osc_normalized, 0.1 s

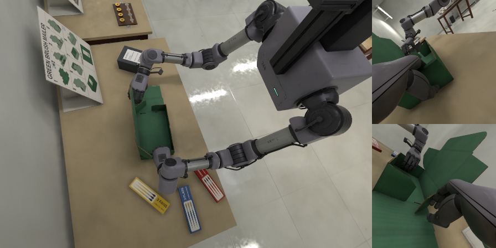R 575 -184 830, 22 39 -89, 41 80 45, 20, tips 14 30 124, 22 64 125, 5 64 125, -12 65 122, -32 66 109. L 505 127 803, 0 -21 -98, 6 98 -21, 3, tips 16 -41 122, 21 -59 125, 5 -59 124, -12 -59 120, -31 -61 109. Base. Camera 598 332 1718, -24 -35 -91, -96 23 17

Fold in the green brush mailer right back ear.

[-0.046, 0.066, 0.001, 0.001, 0.011, 0.029, 0.59, 0.000, 0.000, 0.000, 0.000, 0.000, 0.000, 0.000, 0.000, 0.000, 0.000, 0.000, 0.000, 0.000, 0.000, 0.000, 0.000, 0.000, 0.000, 0.000, 0.000, 0.000, 1.00, 0.000, 0.000, 0.000, 0.000, 0.000, 0.000, 0.000, 0.000, 0.000, 0.000, 0.000, 0.000, 0.000, 0.000, 0.000, 0.000, 0.000, 0.000]
